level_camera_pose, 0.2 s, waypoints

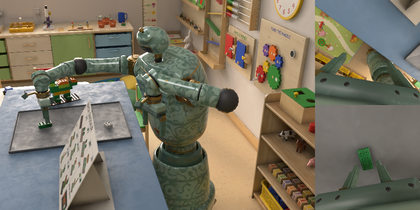R -563 844 1632, 0 100 -1, -44 1 90, 45. L -19 729 1322, 0 100 0, -58 0 82, 110. Base. Camera 893, 0 43 90, 100 0 0
R359711658500600499456501590045 L495682580500600500442500582110 B500500500

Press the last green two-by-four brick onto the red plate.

R360716658500600500455500589045 L495682581
